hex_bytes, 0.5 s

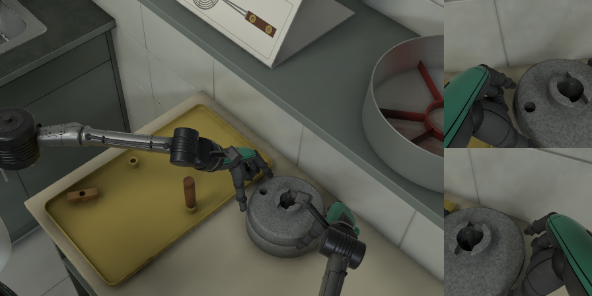R 181 1018 625, -39 87 31, 68 4 73, 66, tips 4 -5 124, 10 107 122, 7 45 63, -10 43 56, -22 42 51. L 68 1018 717, 39 87 -31, -56 -4 -82, 64, tips 14 6 125, 15 -101 125, 7 -44 72, -10 -40 63, -21 -39 58. Base. Camera 1100, -1 77 63, 100 1 0

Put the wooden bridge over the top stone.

77880E7118047FE7F45328897E080983A7A58208007ED88F8037D48647F77ED83B76C7F27188008008005337EE7FB8028008008008008008008048048367FD7FC81B800800800
